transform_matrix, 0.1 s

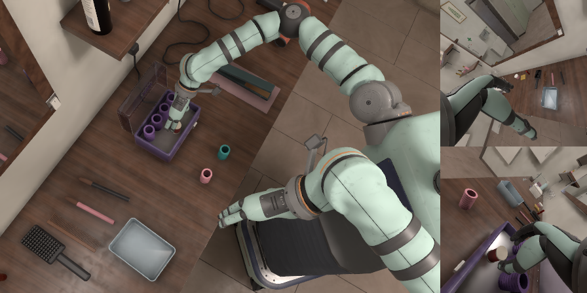R 488 -418 914, 3 -3 -100, 72 69 0, 45, tips 13 11 104, 18 69 105, 4 68 105. L 466 -47 1351, 0 0 -100, -100 0 0, 81, tips 13 10 103, 18 -89 104, 3 -89 105. Camera 636 22 1985, -22 -29 -93, -95 27 15
right matrix: -0.693 0.720 0.026 0.488 0.720 0.694 -0.025 -0.418 -0.036 0.002 -0.999 0.914; gripper: 0.045; thumb: 0.013 0.011 0.104; index: 0.018 0.069 0.105; middle: 0.004 0.068 0.105
left matrix: 0.001 -1.000 -0.004 0.466 -1.000 -0.001 -0.003 -0.047 0.003 0.004 -1.000 1.351; gripper: 0.081; thumb: 0.013 0.010 0.103; index: 0.018 -0.089 0.104; middle: 0.003 -0.089 0.105

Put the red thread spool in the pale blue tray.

right matrix: -0.693 0.721 0.027 0.488 0.720 0.693 -0.026 -0.416 -0.037 0.002 -0.999 0.895; gripper: 0.046; thumb: 0.013 0.010 0.104; middle: 0.004 0.069 0.105
